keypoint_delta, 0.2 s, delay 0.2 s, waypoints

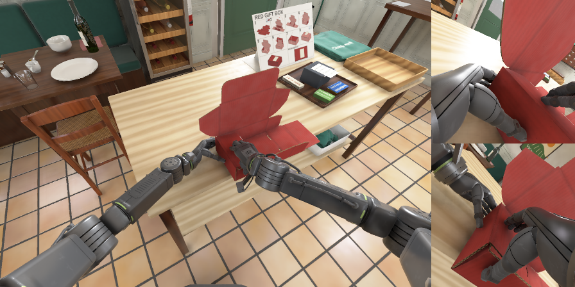R 79 563 391, -3 94 34, -43 -32 85, 81, tips 13 -7 103, 17 90 104, 3 89 105, -11 90 102, -23 87 86. L 21 592 461, 96 26 9, 9 1 -100, 81, tips 13 11 103, 17 -85 105, 3 -90 105, -11 -90 102, -24 -88 86. Base. Head 0 50. Camera 1418, 0 77 64, 100 0 0

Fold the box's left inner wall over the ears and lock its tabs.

R513507520474496452471521458t500499501i501500500m500499500r500500500l500501500 L502501500500499500501500500t500500500i500506501m500500499r500500500l500501500 B500500500
